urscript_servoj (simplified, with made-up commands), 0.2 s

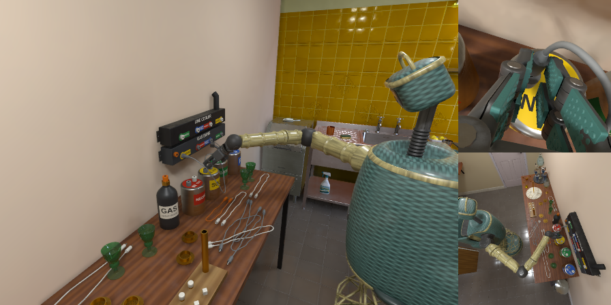R joints 89 46 93 96 -128 -65 -124, 958 -223 230, 72 -1 -70, 2 -100 4, 16. Torso joints 688. Base. Camera 256 916 804, 42 -84 -35, -89 -45 1
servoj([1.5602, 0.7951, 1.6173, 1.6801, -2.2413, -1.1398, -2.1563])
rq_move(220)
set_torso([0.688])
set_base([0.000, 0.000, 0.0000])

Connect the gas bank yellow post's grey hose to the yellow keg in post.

servoj([1.5591, 0.7941, 1.6084, 1.6788, -2.2436, -1.1383, -2.1555])
rq_move(255)
set_base([0.000, 0.000, -0.0003])
